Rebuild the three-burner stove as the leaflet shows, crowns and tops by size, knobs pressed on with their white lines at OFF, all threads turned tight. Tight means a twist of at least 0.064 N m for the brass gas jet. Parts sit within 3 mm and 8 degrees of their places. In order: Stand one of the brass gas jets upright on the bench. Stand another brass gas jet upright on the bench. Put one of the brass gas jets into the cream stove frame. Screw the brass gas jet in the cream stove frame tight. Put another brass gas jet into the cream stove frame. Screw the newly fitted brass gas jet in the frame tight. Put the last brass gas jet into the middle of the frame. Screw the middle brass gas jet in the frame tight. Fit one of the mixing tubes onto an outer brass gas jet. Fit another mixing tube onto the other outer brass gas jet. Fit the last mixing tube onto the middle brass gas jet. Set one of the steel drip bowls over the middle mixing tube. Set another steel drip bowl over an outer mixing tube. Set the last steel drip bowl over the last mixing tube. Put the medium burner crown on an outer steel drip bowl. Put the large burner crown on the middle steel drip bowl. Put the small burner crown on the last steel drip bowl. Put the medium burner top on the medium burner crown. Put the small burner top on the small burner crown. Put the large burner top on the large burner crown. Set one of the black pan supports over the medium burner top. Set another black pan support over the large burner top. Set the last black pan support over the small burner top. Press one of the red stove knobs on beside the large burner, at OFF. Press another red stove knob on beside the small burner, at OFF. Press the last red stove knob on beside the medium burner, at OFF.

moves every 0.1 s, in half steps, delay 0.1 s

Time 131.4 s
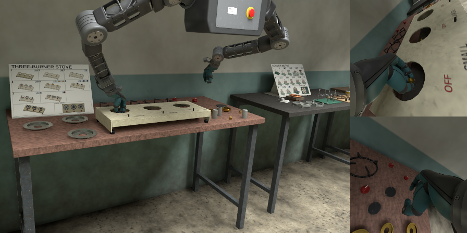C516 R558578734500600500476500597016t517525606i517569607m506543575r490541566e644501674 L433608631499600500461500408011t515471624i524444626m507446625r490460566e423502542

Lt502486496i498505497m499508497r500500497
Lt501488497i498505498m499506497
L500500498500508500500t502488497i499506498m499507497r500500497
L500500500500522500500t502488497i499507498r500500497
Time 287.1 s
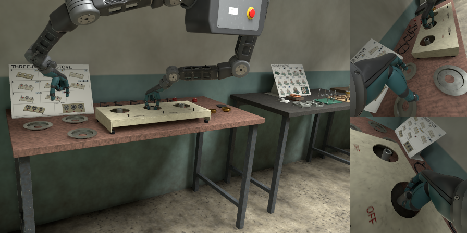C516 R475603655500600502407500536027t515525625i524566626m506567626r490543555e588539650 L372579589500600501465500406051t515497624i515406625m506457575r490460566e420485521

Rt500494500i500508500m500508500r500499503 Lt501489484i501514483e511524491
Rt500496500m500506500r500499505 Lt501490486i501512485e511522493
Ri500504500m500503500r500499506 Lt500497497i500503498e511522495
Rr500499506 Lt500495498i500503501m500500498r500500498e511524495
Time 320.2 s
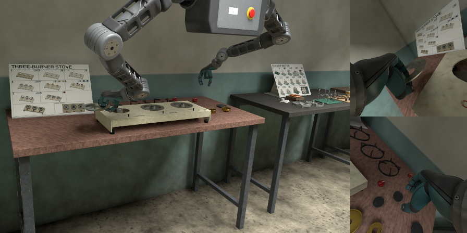C516 R555578734500600500426500568045t515517624i524576626m506577626r490540566e645494676 L422593594454588513587547486000t518466606i520453606m507455563r490457556e440512512

L564500599500530500500e513538545
L564500597502530500500e516536547
L564500597502530500500t500484490i504517485m500500499e514534549
L554510582502528500500e513528543
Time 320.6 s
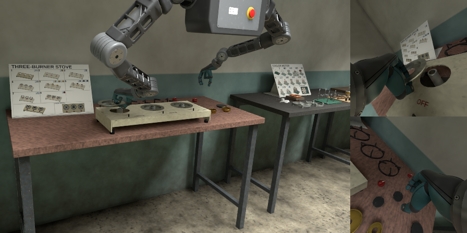C516 R555578734500600500426500568045t515517624i524576626m506577626r490540566e645494676 L435594614458588522583547469000t518466606i520453606m507455563r490457556e443520521

L537530556500524500500e512522533
L517534526500518500500
L507520509
hold
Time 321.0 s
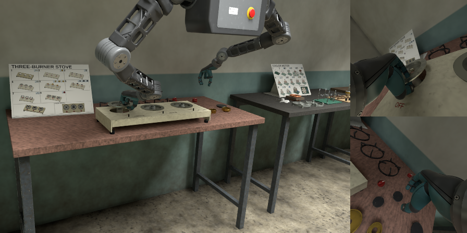C516 R555578734500600500426500568045t515517624i524576626m506577626r490540566e645494676 L442599625461588528577547457000t518466607i520453606m507455563r490457556e445524528

hold
hold
Lt500485491i504517484
hold
L498500500
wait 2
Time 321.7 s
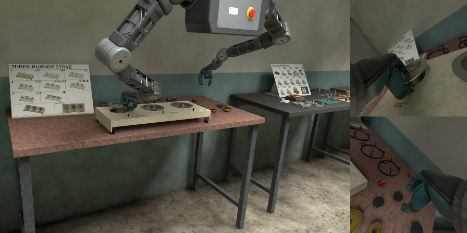C516 R555578734500600500426500568045t515517624i524576626m506577626r490540566e645494676 L442599625462588528577547457000t518466607i520453606m507455563r490457556e445524528

Li504518483
hold
L500498498
L498500498
L494510497497500494500
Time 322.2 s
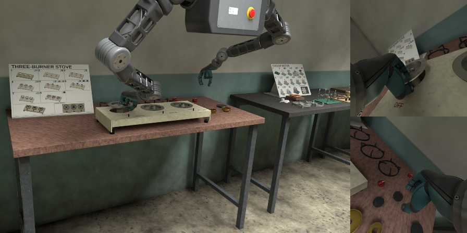C516 R555578734500600500426500568045t515517624i524576626m506577626r490540566e645494676 L442599625462588528577547457000t518466607i520453606m507455563r490457556e445524528

L487518495494500487500
L488520497492500485500
L490516499492500485500t500489495i503514487
L498510500493500489500t500496498i501506496
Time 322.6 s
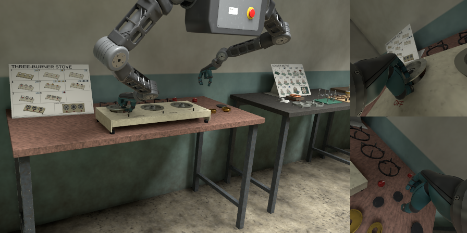C516 R555578734500600500426500568045t515517624i524576626m506577626r490540566e645494676 L440602624469592524580539455000t518466607i520453606m507455563r490457556e444523528

L500504500495500491500t500501500i500499500
L502502500497500492500t500504501i500497501
L504502500497500492500t500506501i499496501
L504502498497500494500t499516500i498481500m500501505r500502504
